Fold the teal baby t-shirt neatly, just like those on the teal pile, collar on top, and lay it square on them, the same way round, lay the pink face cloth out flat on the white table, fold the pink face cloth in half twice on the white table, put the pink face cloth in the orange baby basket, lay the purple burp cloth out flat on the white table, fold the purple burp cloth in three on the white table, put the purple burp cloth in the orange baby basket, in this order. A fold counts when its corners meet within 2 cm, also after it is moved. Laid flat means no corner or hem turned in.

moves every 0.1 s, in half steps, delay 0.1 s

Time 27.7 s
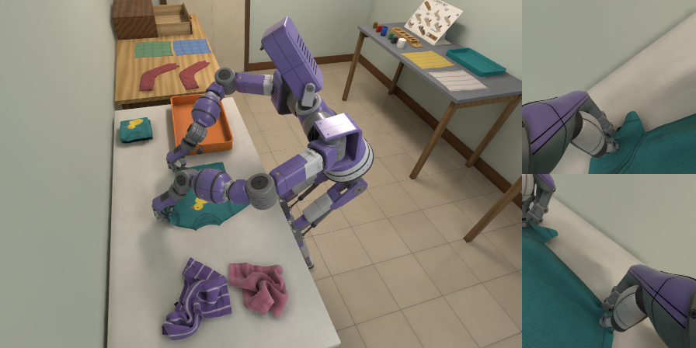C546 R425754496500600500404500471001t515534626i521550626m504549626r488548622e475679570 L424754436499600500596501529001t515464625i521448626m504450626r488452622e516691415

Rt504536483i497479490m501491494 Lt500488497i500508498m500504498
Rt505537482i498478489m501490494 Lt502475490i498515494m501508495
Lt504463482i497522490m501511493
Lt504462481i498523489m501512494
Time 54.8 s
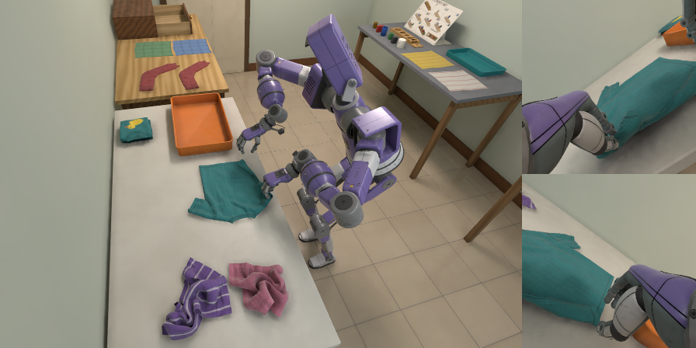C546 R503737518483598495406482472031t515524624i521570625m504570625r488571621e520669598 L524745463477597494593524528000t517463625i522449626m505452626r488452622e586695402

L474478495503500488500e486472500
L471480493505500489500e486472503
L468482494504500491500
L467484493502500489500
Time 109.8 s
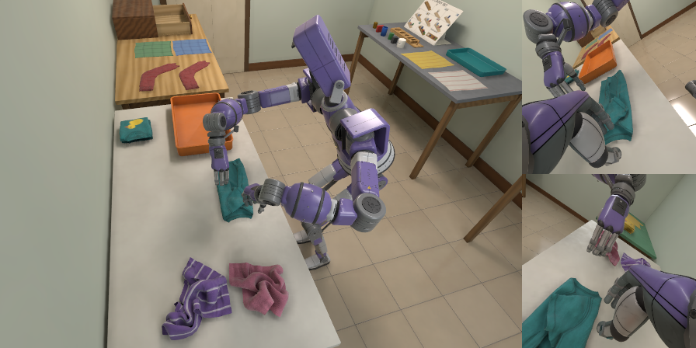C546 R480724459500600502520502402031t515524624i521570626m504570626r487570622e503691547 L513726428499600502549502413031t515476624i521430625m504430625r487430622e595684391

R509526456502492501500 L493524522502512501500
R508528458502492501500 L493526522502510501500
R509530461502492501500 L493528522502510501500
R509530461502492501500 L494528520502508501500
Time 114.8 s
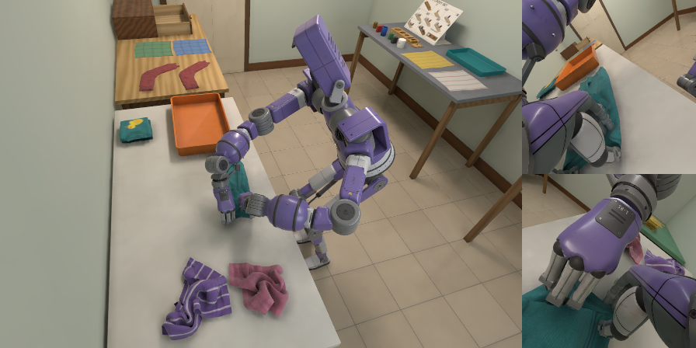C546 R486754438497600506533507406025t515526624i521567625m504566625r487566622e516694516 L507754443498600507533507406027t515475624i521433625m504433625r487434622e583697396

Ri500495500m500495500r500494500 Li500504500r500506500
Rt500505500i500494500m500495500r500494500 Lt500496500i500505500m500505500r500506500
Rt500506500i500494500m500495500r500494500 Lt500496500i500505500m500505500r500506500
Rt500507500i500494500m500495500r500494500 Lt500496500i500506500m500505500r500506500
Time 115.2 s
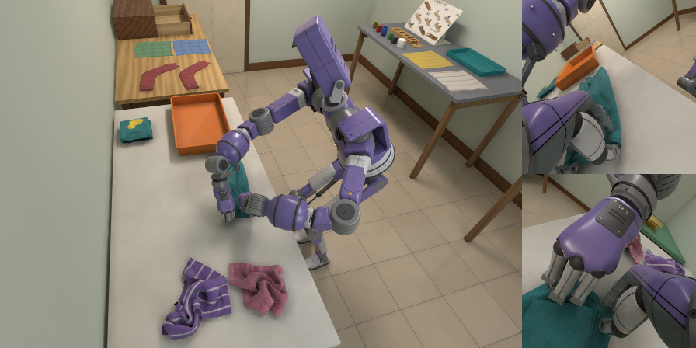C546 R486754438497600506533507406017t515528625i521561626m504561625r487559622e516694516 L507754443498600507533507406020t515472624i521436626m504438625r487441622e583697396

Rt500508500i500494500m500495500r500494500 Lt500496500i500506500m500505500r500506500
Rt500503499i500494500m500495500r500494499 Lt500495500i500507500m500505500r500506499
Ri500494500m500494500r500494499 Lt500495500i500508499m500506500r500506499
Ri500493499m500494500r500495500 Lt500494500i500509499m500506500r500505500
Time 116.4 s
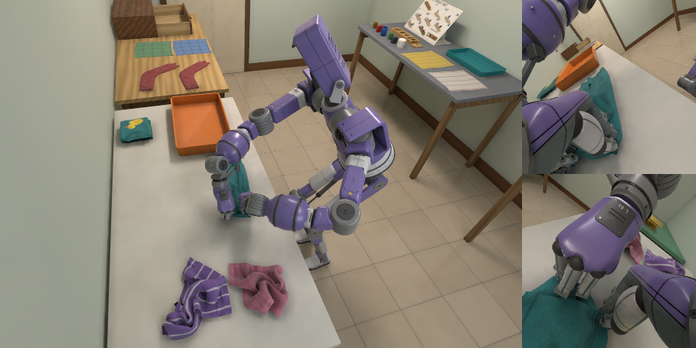C546 R486754438497600507533507406000t515535624i522547625m503549624r487547622e516694516 L507754443497600507533508406000t514463625i521450625m504449625r487453622e583697396

Ri497480490 Lt506464482
Rt505534484m503490495
L501506498
R499506502 L501508498
Rt506534484
hold
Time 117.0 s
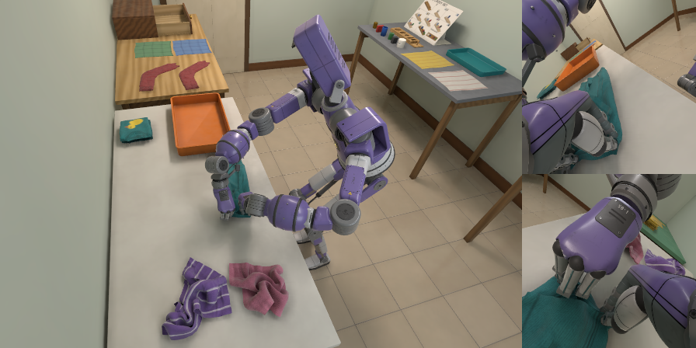C546 R486754438497600506533507406000t514536624i521548625m502548625r487547622e516694516 L507754443497600507533508406000t514462625i521450625m503450625r487453622e583697396

Rt506534484
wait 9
Rm503489494
hold
hold
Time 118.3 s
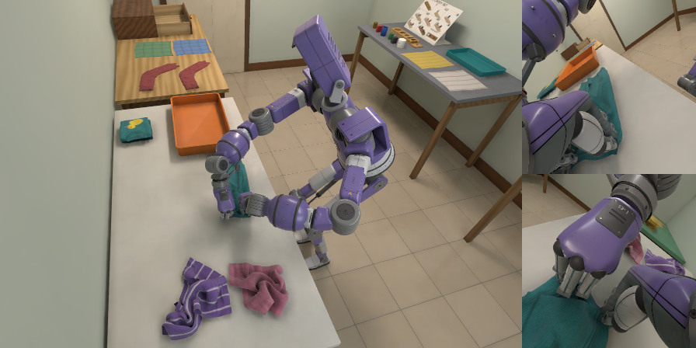C546 R486754438497600506533507406000t513538624i521548625m504549626r487547622e516694516 L507754443497600507533508406000t514462625i521450625m503450625r487453622e583697396

hold
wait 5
R500500500 L500500500
R499492502 L500492500498500499500
R499486502498500499500 L500486500497500498500
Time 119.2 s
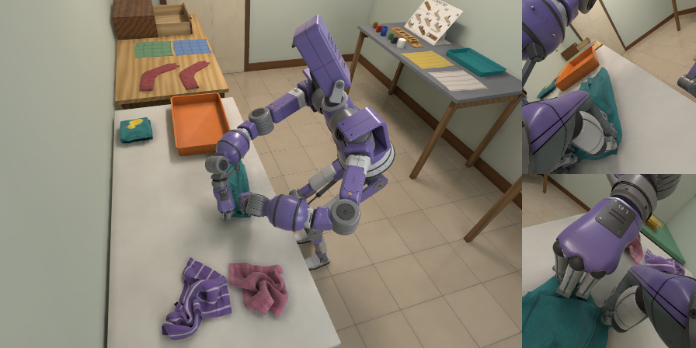C546 R486754438497600506533507406000t514538624i521548625m507550626r487547622e516694516 L507753443498600507533508406000t514462625i521450625m503450625r487453622e583697396

R498480503 L501482503496500499500i497521490
R498478503497500498500 L499480504496500499500
R497476505497500498500 L498478506496500499500
R498478506495500497500e483488522 L498478506497500498500
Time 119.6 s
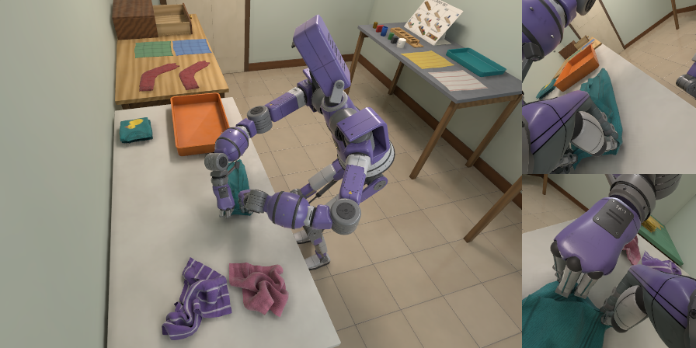C546 R485750438498600505533506406000t514538624i521548625m507550626r487547622e514693519 L507750443498600505533505406000t514462625i522451625m503451624r487453622e582696396

R497478508e484486525 L499478509495500497500
R497480512497500498500e485490523 L496480509494500498500
R497478512494500498500 L497480512494500498500
R496480514494500498500 L497480515495500497500
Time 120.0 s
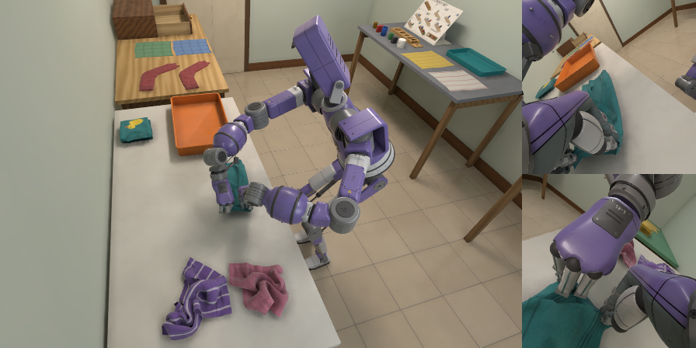C546 R485746440499600502533502406000t514538624i521548625m507550626r487547622e511691523 L507746445500600501533501406000t514462625i522451625m503451624r487453622e581694396

R496482517494500498500 L496482517495500497500
R495482518495500497500e485494533 L495482518494500498500
R496484521495500497500e485494533 L496484521494500498500
R496486521495500497500e488498533 L496486521
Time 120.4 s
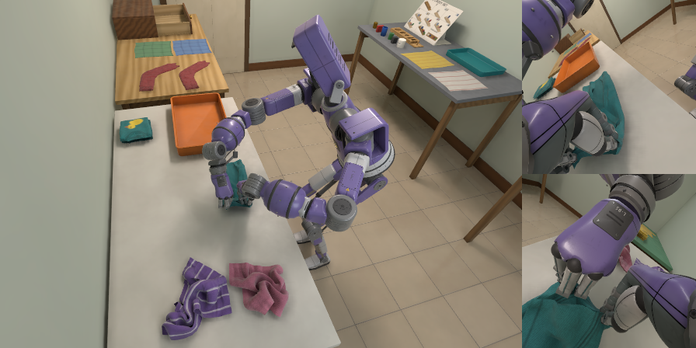C546 R484742443501600498533498406000t514538624i521548625m507549626r487547622e508691530 L506742448501600497533497406000t514462625i522451625m503451624r487453622e578692397

R495488518494500498500e490502530 L495488518497500498500
R496492514495500497500e493500522 L497492515497500498500
R498494511497500498500e495500516 L497494512
L498496506497500501500
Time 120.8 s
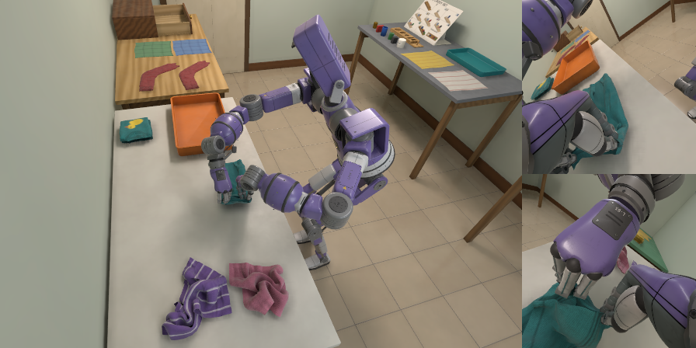C546 R483739446502600494533494406000t514538624i521548625m507549626r487547622e505690536 L505739452503600494533493406000t514462625i522451625m503451624r487453622e574691398

hold
hold
hold
R499496504 L498496503
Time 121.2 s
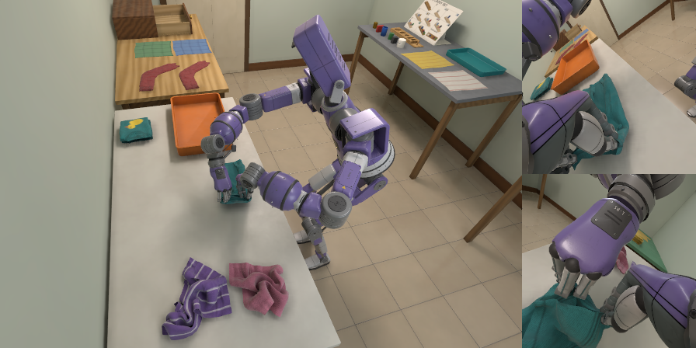C546 R483739447502600493533493406000t514538624i521548625m507549626r487547622e505690537 L505739452502600493533492406000t514462625i522451625m503451624r487453622e574691398

R498490511498500499500 L497490508
R495482518 L496482517498500499500
R495478523496500499500 L496478524497500498500
R494474527494498498500 L493474529495500497500
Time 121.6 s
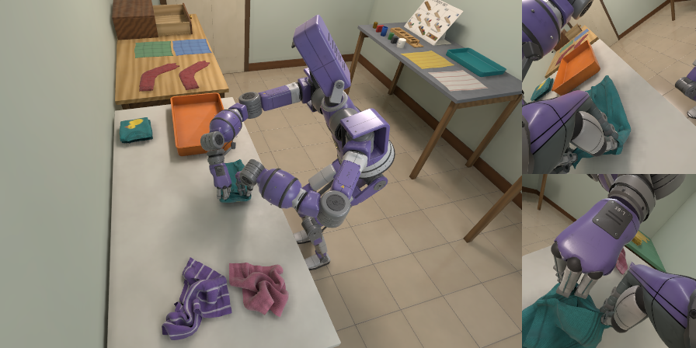C546 R483736450503600493533492406000t514538624i521548625m507549626r487547622e504690539 L504736455503600492533492406000t514462625i522451625m503451624r487453622e572690398

R493472533494498498500 L494472532495500497500
R493476536495500497500 L492474535495500497500
R492478538493500496500 L492478538494500498500e469482515
R492482538492500497500 L491482539494500498500
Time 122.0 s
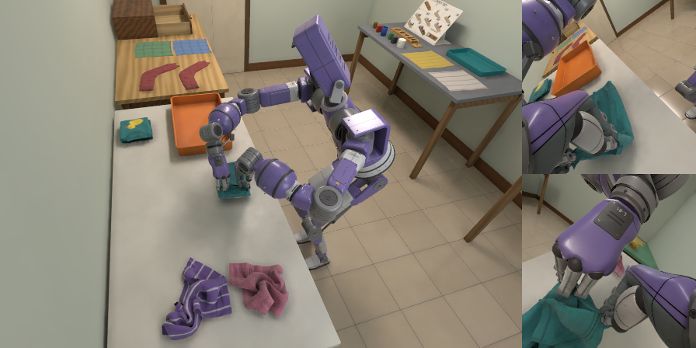C546 R481731456504599488533487406000t514537624i521548625m507549626r487547622e502689547 L503731461505599488533487406000t514462625i522451625m503451624r487453622e566688401

R491484539492500497500 L491482539494500498500
R492484542492500497500 L490484541492500497500
R491486544492500497500 L489486543492500497500
R489488546492500497500e499502545 L489488546492500497500
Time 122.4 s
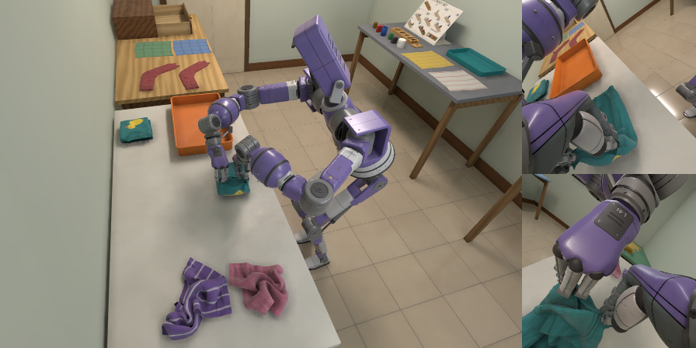C546 R480727465506598482533481407000t514537624i521548625m507549626r487547622e501690557 L501727470507598483533482407000t514462625i522451625m503451624r487453622e559685406

R491494544493500496500e502502542 L491492544492500497500
R489498543493500496500 L491496544492502497500
R489502543492500497500 L491500544492500497500
R489504546492500497500 L491506544492500497500
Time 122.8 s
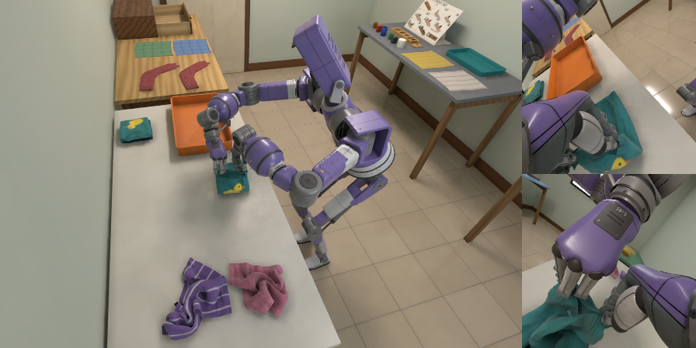C546 R477726474508597477532476408000t514537624i521548625m507549626r487547622e502692566 L499726479509597478532476408000t514462625i522451625m503451624r487453622e551683412

R491508544492498497500 L491508544492500497500
R489510543493498496500 L491510544494500498500
R489514543493500496500 L489512543494500498500
R490516541494500498500 L490516541494500498500e473496537
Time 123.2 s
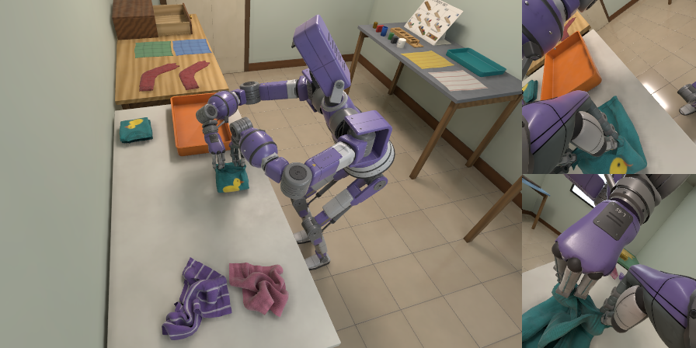C546 R475727482510595472532470410000t514537624i521548625m507549626r487547622e503695574 L497727488510596473532471410000t514462625i522451625m503451624r487453622e544682420

R492518542494500498500 L492518542494500498500e475496539
R492518538494500498500 L491518539494500498500e474496540
R491522539495500497500e510512528 L492522538494500498500e477504540
R492528538495500497500e511512524 L493526536494500498500e479508539
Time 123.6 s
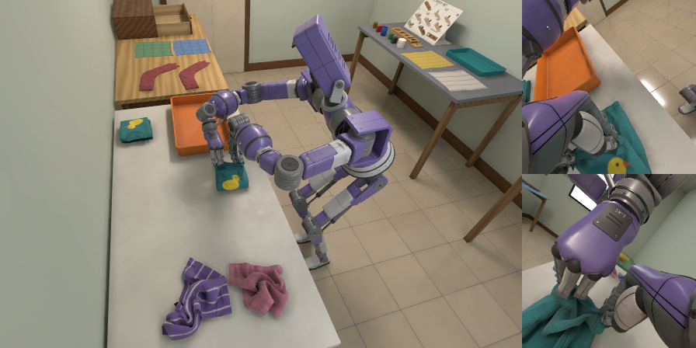C546 R474731491511594467532466412000t514537624i521548625m507549626r487547622e506698580 L495731496512594468531466411000t514462625i522451625m503451624r487453622e538682429

R492526535494500498500 L493526536494500498500
R493532533494500498500 L494532534494500498500
R493532533495500497500 L494532534496500499500
R494532532497500498500 L494532532496500499500
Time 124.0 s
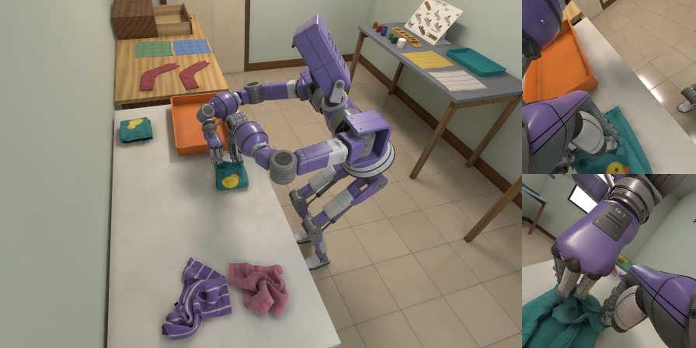C546 R472737498513592463531461413000t514537624i521548625m507549626r487547622e508701585 L494737503514592464531462413000t514462625i522451625m503451624r487453622e534684437

R495532530497500498500 L495532530496500499500
R495532526496500499500 L497530527
R497528522 L497528522498500499500
R499522516498500499500 L499520516498500499500
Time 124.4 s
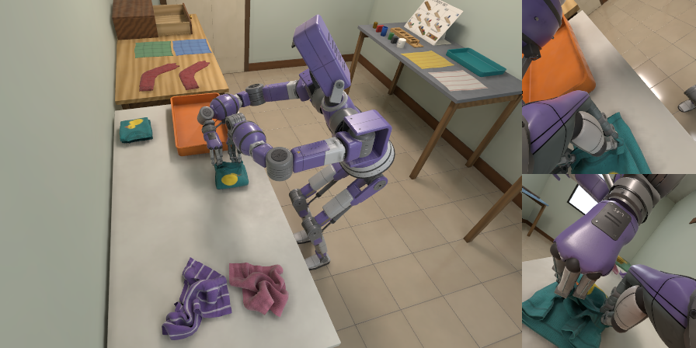C546 R471744504514591461531458414000t514537624i521548625m507549626r487547622e510705587 L493743509514591462530459414000t514461625i522451625m503451624r487453622e532687444

R498514511 L498514511
R499508504 L498508506
hold
hold
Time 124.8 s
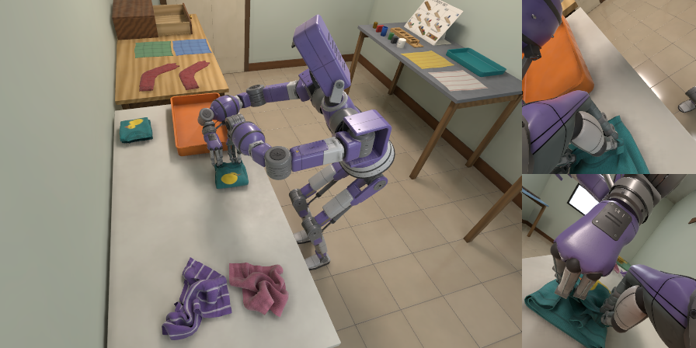C546 R471746506514591460530458415000t514537624i521548625m507549626r487547622e511707588 L492746511515591461530458414000t514461625i522451625m503451624r487453622e531688447

hold
R501502503 L502502501
R501504506 L502504504497500501500
R501506506 L501506506
R501504506 L501506506
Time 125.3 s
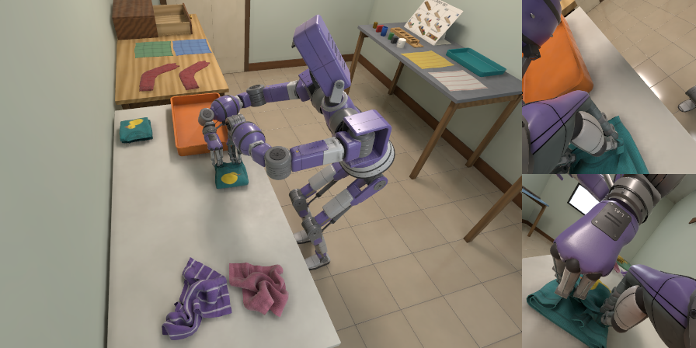C546 R471747506514591460530458414000t514537624i521548625m507549626r487547622e512707588 L493746511514591460530458415000t514461625i522451625m503451624r487453622e531689447

R501506506 L503506507
R503504507 L503506507
hold
hold
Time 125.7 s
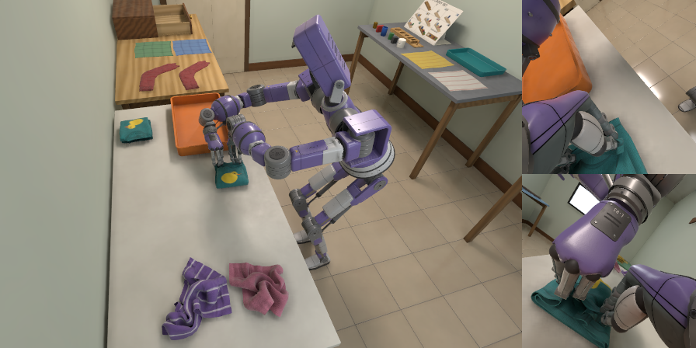C546 R472748507514591460530458415000t514537624i521548625m507549626r487547622e512707589 L493748513514591460530457415000t514461625i522451625m503451624r487453622e531689448

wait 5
Rt505528487i498485492m498491494r500503500 Lt504471486i497516492m501506497r500497500
Rt503512495i500500498m498501497r500511501 Lt502488494i499500499m501496499r500489501
Rt502496500i500513501m498515501r500514501 Lt501505499i499488500m501488500r500486501
Rt502491501i500516501m500514500r500514500 Lt501511500i499485501m500487501r500486500
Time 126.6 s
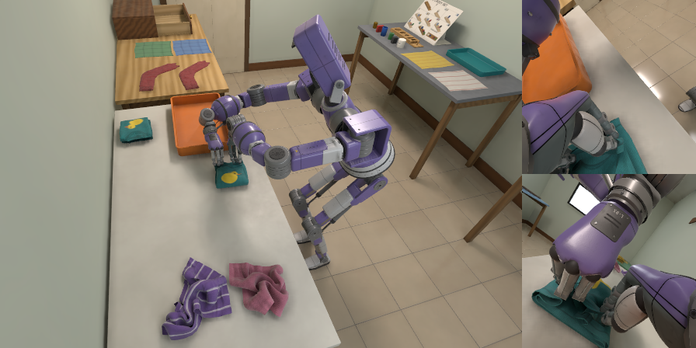C546 R472748508514591460530458415000t513538624i521549625m504550625r487550622e512707589 L493748513514591460530458415000t514461624i522450625m504450624r487450622e531689449

Rt502488502i499515500m500513500r500510499 Lt502514502i499484500m500487502r500490499
Rt500492501i500507500m500505499r500505499 Lt500509501i500492500m500494501r500495499
Rt500497500m500501500 Lt500502500i500499499m500498500
Ri500499500
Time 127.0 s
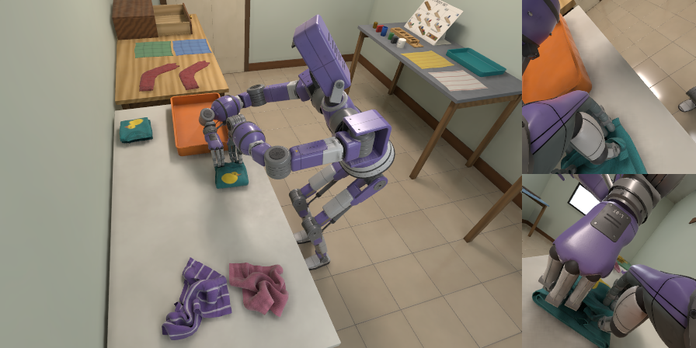C546 R472748508514591460530458415022t515529625i521566625m504566625r487565622e512707589 L493748513514591460530457415023t515472624i521433626m504435626r487435622e531689449

Rt500501500 Lt500499500
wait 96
R501500498502500501500 L501500498503502502500
R499500497507500504500 L499500497508502503500
R501500496513500506500 L501500496514500504500
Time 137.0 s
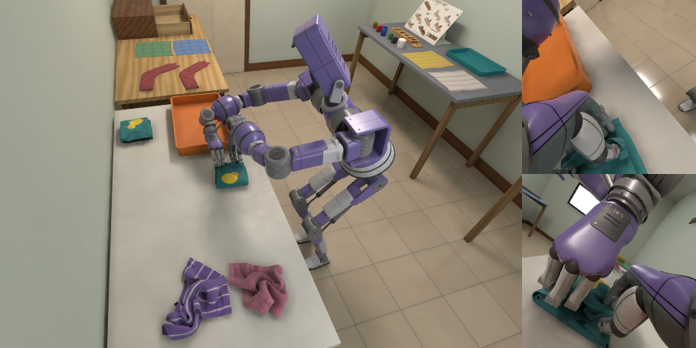C546 R472748507514591461530458414021t515529625i521565625m504565625r487565622e512707589 L493748513514591461530458414021t515471624i521435625m504435625r487435622e531689448

R502498494517500506500e490478501 L502498494517498506500
R502498494520500506500 L503498492521500509500e517510456
R502498494523500508500 L501500491523500508500
R503500492525500509500 L500500493524500506500
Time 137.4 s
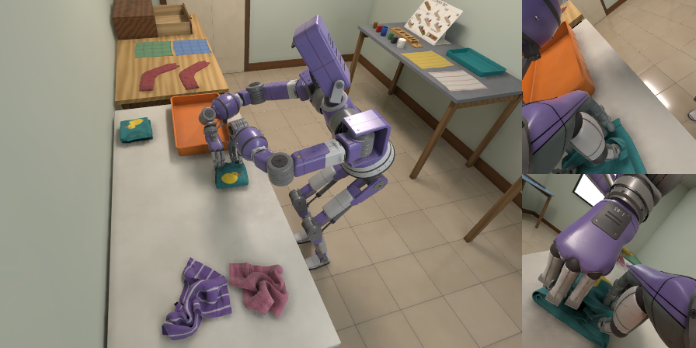C546 R472748507510595471532470410021t515529625i521565625m504565625r487565622e511704589 L493748512509595471532470410021t515471624i521435625m504435625r487435622e534692441

R503500492525500509500 L500502493526500507500
R502500494525500509500 L502502494527500510500
R502500497527500510500 L502502494527500510500
R502502497531500511500 L501504496531500511500
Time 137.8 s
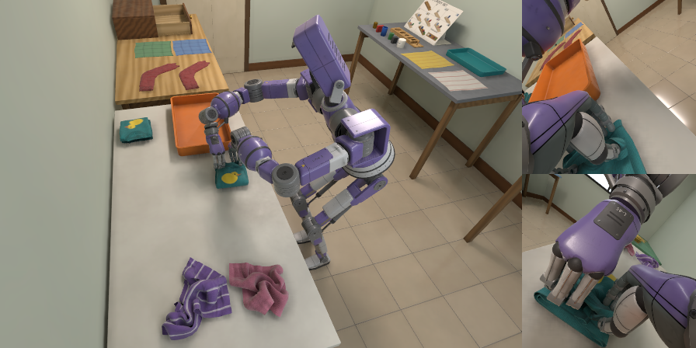C546 R472748506504599489533488406021t515529625i521565625m504565625r487565622e508699587 L493748511503599489533489406021t515471624i521435625m504435625r487435622e539697432

R501504496531500511500 L501506496532500509500
R501506496528500509500 L501506496528500509500
R501504498522500507500e489478481 L498504499522500507500
R502504501513500506500 L501504503513500506500
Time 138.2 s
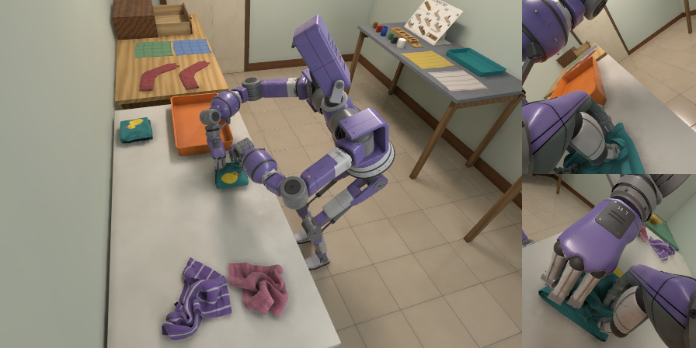C546 R472749506496599510533511406021t515529625i521565625m504565625r487565622e505695582 L493749511496599510533511406021t515471624i521435625m504435625r487435622e546704425

R499502504 L499504504
R498502506 L498502506502500501500
R497502508 L497502508
R496502509 L498502511
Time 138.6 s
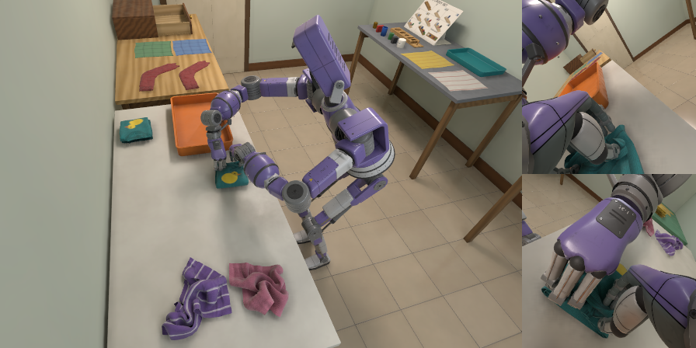C546 R472749507494599516533517407021t515529625i521565625m504565625r487565622e505693581 L493749512494598516532517407021t515471624i521435625m504435625r487435622e548707424

R497502512 L497502512
R497502515 L496502517e490494512
R496500517 L495500518
R495500518 L495500518
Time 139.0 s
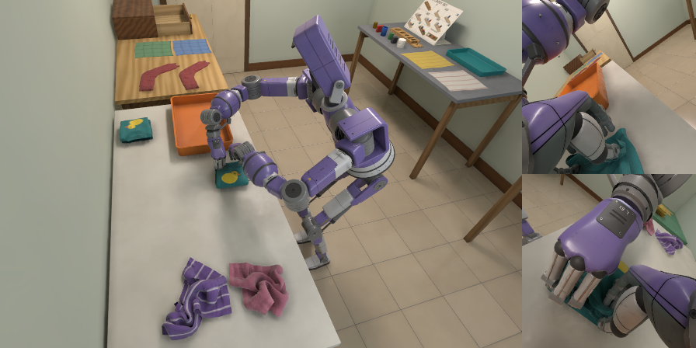C546 R471750510494599515533517407021t515529625i521565625m504565625r487565622e505693583 L492750515494598516532517407021t515471624i521435625m504435625r487435622e547706426

R494502520 L495502518
R495500518 L495500518
R495500516 L496500517
R497500512501500498500 L496500514
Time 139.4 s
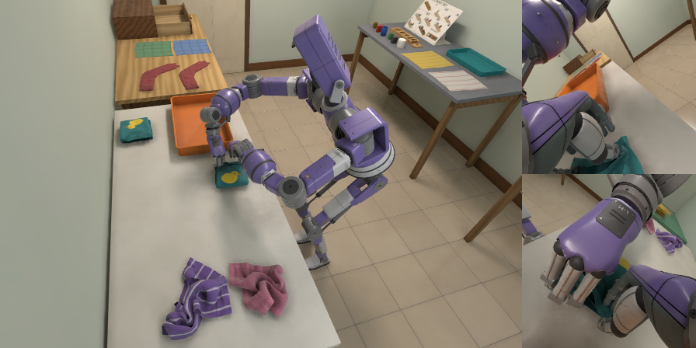C546 R470750513494599515533517407021t515529625i521565625m504565625r487565622e506693585 L491750519494598516532518407021t515471624i521435625m504435625r487435622e545706429

R499500509 L496500509
R498500506
R499500502
hold
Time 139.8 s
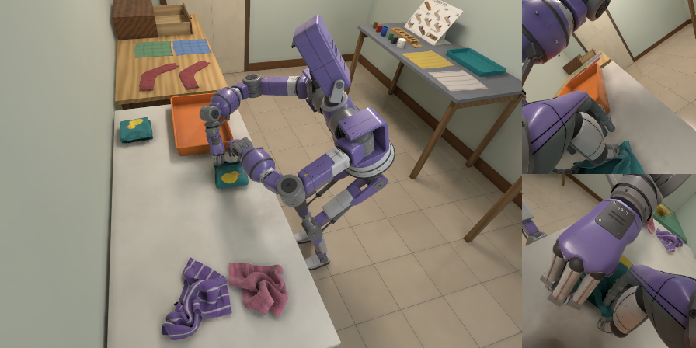C546 R469750515494599516533517407021t515529625i521565625m504565625r487565622e506693586 L490750521494598516532517407021t515471624i521435625m504435625r487435622e544706431

hold
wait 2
R498500506 L498500506
R496500509 L497502512
R496500514 L497502515
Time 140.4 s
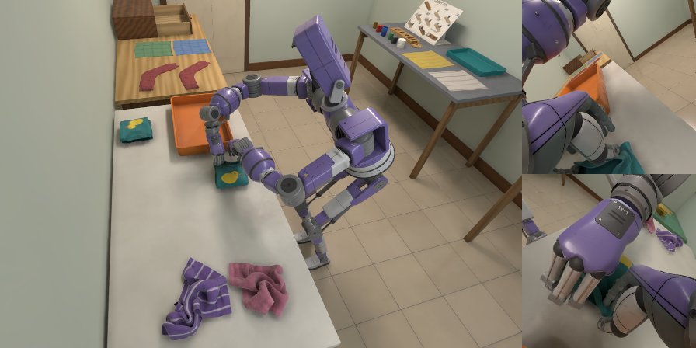C546 R469750516494599516533517407021t515529625i521565625m504565625r487565622e506693586 L490750521494598516532518407021t515471624i521435625m504435625r487435622e543706431

R496500514 L497502515
R497500512502502501500 L497500515
R495502511 L496500514
R495502511 L496500514
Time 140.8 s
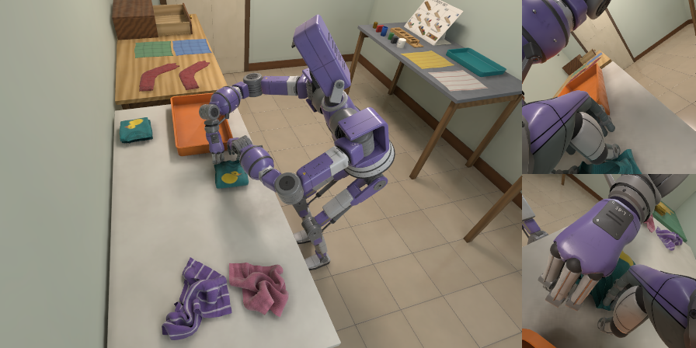C546 R468750519494598516532518407021t515529625i521565625m504565625r487565622e507693588 L490750524494598516532518407021t515471624i521435625m504435625r487435622e542707433

R497500512 L497502512
L499502509
hold
R500500500
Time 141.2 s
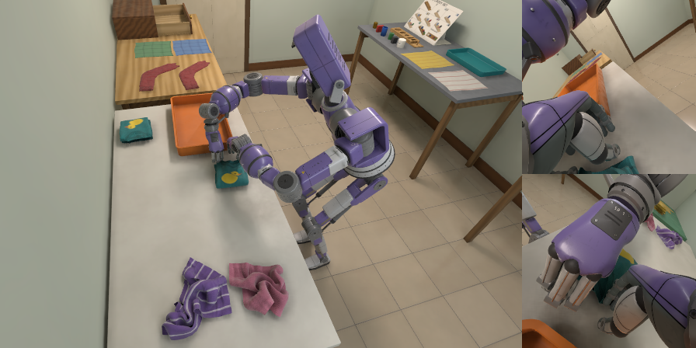C546 R468750521494598516532518407021t515529625i521565625m504565625r487565622e507693589 L489750527494598516532517407021t515471624i521435625m504435625r487435622e541707436

hold
L500498500499500497500
R496492502498498499500 L499490502
R495482504 L499478504498500499500
R494468506497500498500 L501466506496500499500
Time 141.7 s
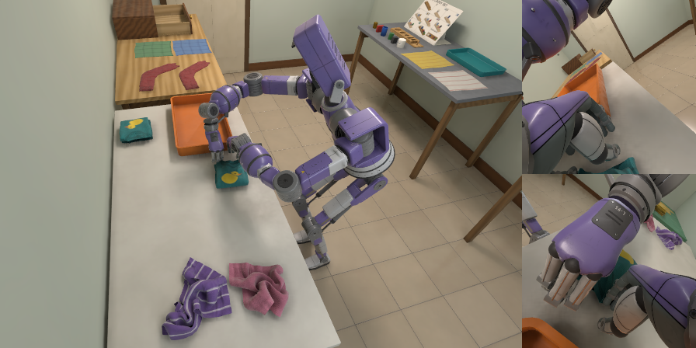C546 R467749521494599516533517407021t515529625i521565625m504565625r487565622e507692589 L489749527495599516533517407021t515471624i521435625m504435625r487435622e541707436

R493458507494500498500 L502456504494498498500
R490448505491502496500 L506446499491496496500e484456499
R490446501487506494500 L511442490487494494500e484448495
R489442498484510495500 L516440475484492495500e490446486
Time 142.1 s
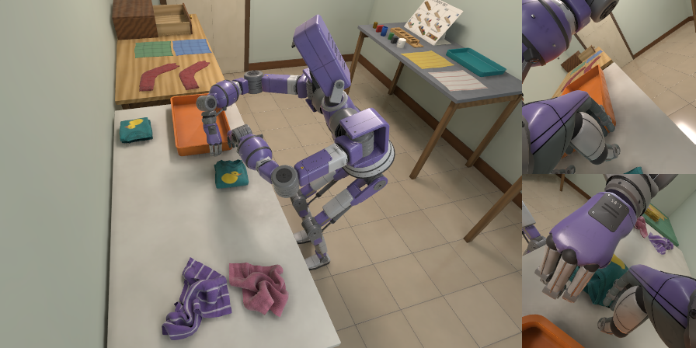C546 R466740522496599511532511406021t515529625i521565625m504565625r487565622e507690590 L490739527497599511535511407021t515471624i521435625m504435625r487435622e538701436

R490446501486514496500 L520446465484488495500e498452477
R491450499488516497500e505480518 L520452458487486494500e505458470
R494460498492518497500 L518462454492486495500e511470469
R497468501496518499500 L517470452497484498500e519478460
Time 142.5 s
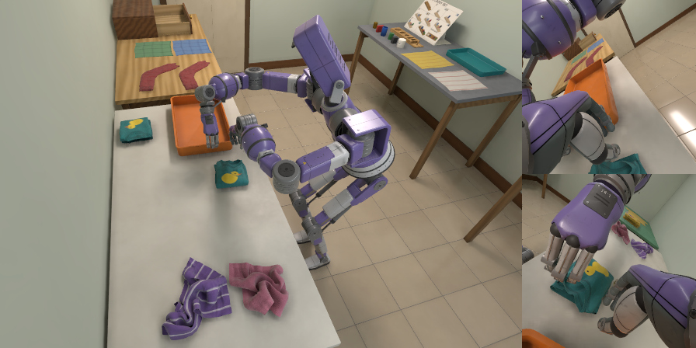C546 R464729521500600501523501403021t515529625i521565625m504565625r487565622e508687593 L494729519500600501543501410021t515471624i521435625m504435625r487435622e537690432

R500470500497518501500 L516476450498484499500
R500474500500520500500 L515480448498484499500
R500474500500522500500 L515480443500484500500
R503478499500522500500 L517484442500484500500
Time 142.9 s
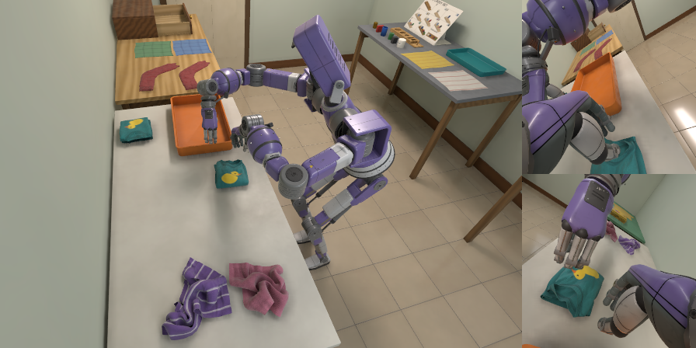C546 R464723521500600500509500400021t515529625i521565625m504565625r487565622e509684596 L497723508500600500553499415021t515471624i521435625m504435625r487435622e542687423

R502480501500522500500 L518486440501482498500
R502482501500524500500 L519486438498480499500
R503486499500524500500 L520490437498482499500
R504490501500522500500 L519492438500482500500e547490457
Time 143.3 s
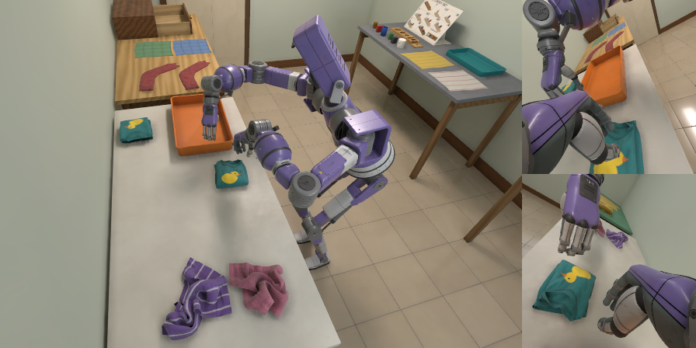C546 R464719521500600500492500400021t515529625i521565625m504565625r487565622e511682599 L501720496500600500564499423021t515471624i521435625m504435625r487435622e550685413

R503494502500520500500 L517496444500484500500e545490460
R502496501500516500500 L512498455500488500500
R502500501500512500500 L509500468498492499500
R500498500500506500500 L504498483
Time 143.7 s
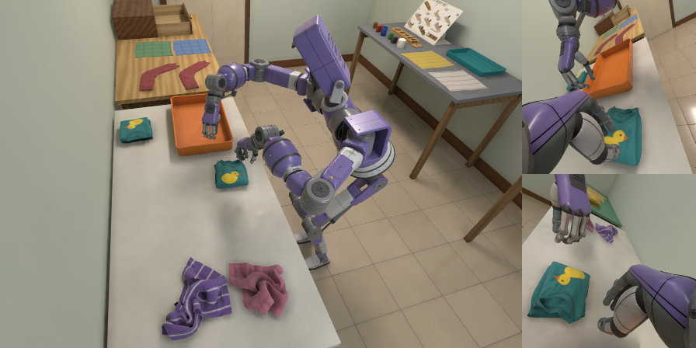C546 R465717521500600500479500402021t515529625i521565625m504565625r487565622e512681602 L504720485500600500571500430021t515471624i521435625m504435625r487435622e559684405

R500500500 L501500496500498500500
R500500500
hold
hold
L499506504499504497500
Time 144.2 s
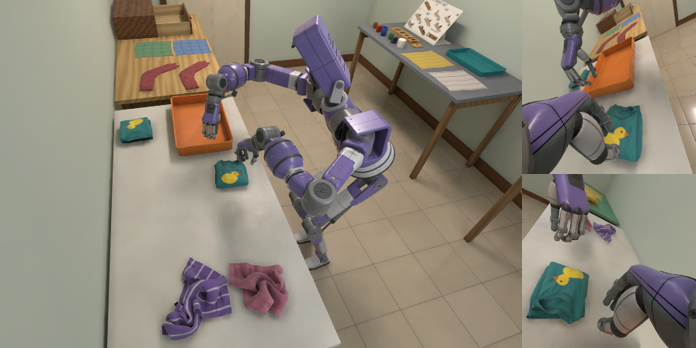C546 R465717521500600500477500403021t515529625i521565625m504565625r487565622e513681603 L505720484500600500573500431021t515471624i521435625m504435625r487435622e561684404

L495512511498508496500
L491520518494512494500
L488524523492516495500
L486530529490520493500
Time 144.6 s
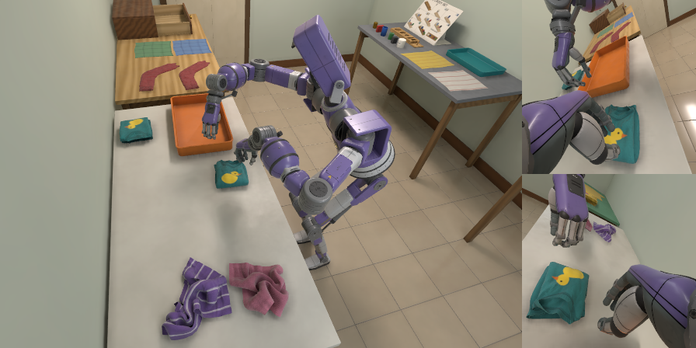C546 R465717521500600500477500403021t515529625i521565625m504565625r487565622e513681603 L504723486503600497568496427021t515471624i521435625m504435625r487435622e558685406

L485534533491522492500
L485536533491522492500
L484536532490522493500
L483536534487524494500
